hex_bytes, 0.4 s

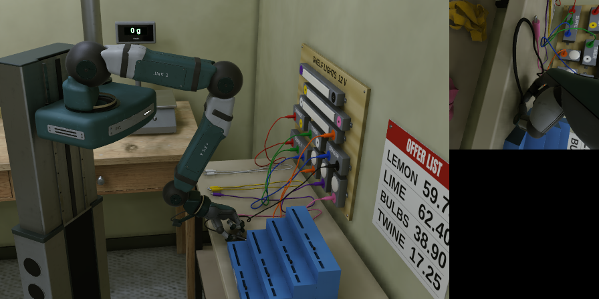R 63 852 1266, 59 65 -48, 63 0 78, 2, tips 18 35 106, 19 57 107, 6 45 63. Base. Camera 854, 1 41 91, 100 -2 0

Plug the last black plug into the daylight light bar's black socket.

89C80D74C7A17F77AEFFF800800800800800800800800800800800800
